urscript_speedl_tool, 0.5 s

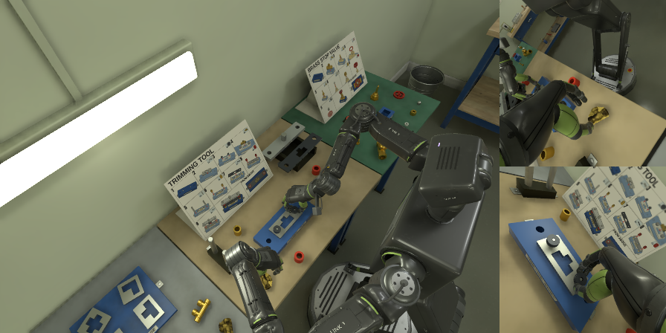R 112 1082 601, 1 100 -2, -96 1 29, 21, tips 16 28 124, 24 63 125, 6 65 125, -10 42 56, -22 41 51. L -7 1052 342, -13 99 -5, -91 -14 -38, 43, tips 15 -18 124, 24 -75 125, 6 -76 125, -10 -40 66, -21 -39 59. Base. Camera 1143, -5 79 60, 100 6 0

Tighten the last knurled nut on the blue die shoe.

speedl(in_tool([0.000, -0.003, -0.002, 0.00, 0.00, 2.13]), a=5) # right
rq_move(238) # right
set_thumb([0.000, 0.000, 0.000]) # right
set_index([0.000, 0.000, 0.000]) # right
set_middle([0.000, 0.000, 0.000]) # right
set_ring([0.000, 0.000, 0.000]) # right
set_little([0.000, 0.000, 0.000]) # right
speedl(in_tool([-0.001, 0.001, 0.001, 0.00, 0.00, 0.00]), a=5) # left
rq_move(142) # left
set_thumb([0.000, 0.000, 0.000]) # left
set_index([0.000, 0.000, 0.000]) # left
set_middle([0.000, 0.000, 0.000]) # left
set_ring([0.000, 0.000, 0.000]) # left
set_little([0.000, 0.000, 0.000]) # left
set_base([0.000, 0.000, 0.000])
